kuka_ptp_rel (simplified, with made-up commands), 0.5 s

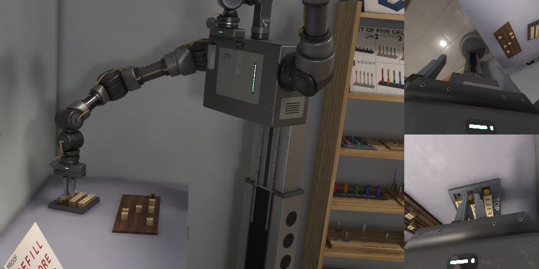R joints 60 43 -90 60 -61 -9 68, 525 -447 823, 0 0 -100, 60 -80 0, 14. L joints 153 20 -100 130 -54 52 -148, 299 105 1378, 0 0 -100, 0 -100 0, 110. Torso joints 887. Camera 1383 1297 1562, -63 -74 -24, -77 63 8

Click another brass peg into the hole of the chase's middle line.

R: PTP_REL {A1 -0.11, A2 -0.10, A3 -0.05, A4 -0.32, A5 0.19, A6 0.10, A7 -0.20}
R: GRIP(0.4)
